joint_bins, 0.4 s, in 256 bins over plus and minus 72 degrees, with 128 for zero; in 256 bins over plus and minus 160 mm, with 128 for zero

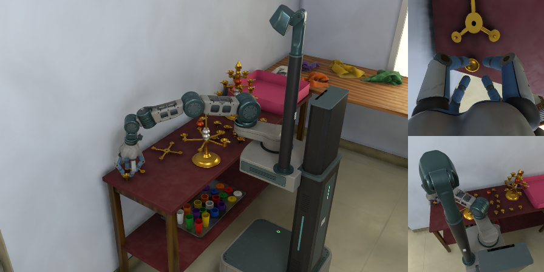R joints -9 -41 72 39 7 61 -107, 611 452 64, 13 6 -99, -87 49 -8, 47, tips 0 -33 158, 32 0 158, 0 33 158, -33 0 157. Torso joints 595. Base. Camera -709 1617 1273, 51 -69 -51, -80 -60 0

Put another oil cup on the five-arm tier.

124 134 130 124 128 129 127 73 128 128 128 128 128 128 128 128 128 128 128 128 128 128 128 128
